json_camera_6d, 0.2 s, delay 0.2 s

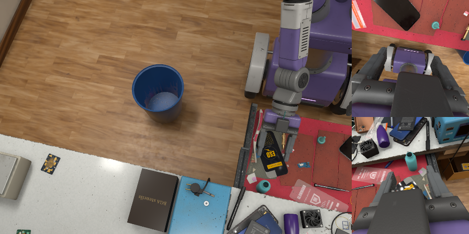R 281 106 933, -15 95 27, -97 -20 17, 65. L 544 -10 906, 9 34 93, -97 -19 17, 94. Camera 1762, -9 -34 -93
{"right": {"position": [0.281, 0.106, 0.933], "rotation": [-0.213, 0.234, -0.949, -0.966, -0.196, 0.169], "gripper": 0.065}, "left": {"position": [0.544, -0.010, 0.906], "rotation": [-0.237, 0.919, -0.315, -0.967, -0.193, 0.166], "gripper": 0.094}}

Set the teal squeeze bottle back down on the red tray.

{"right": {"position": [0.281, 0.095, 0.926], "rotation": [-0.213, 0.238, -0.948, -0.966, -0.197, 0.168], "gripper": 0.065}, "left": {"position": [0.544, -0.009, 0.906], "rotation": [-0.237, 0.919, -0.315, -0.967, -0.193, 0.166], "gripper": 0.094}}
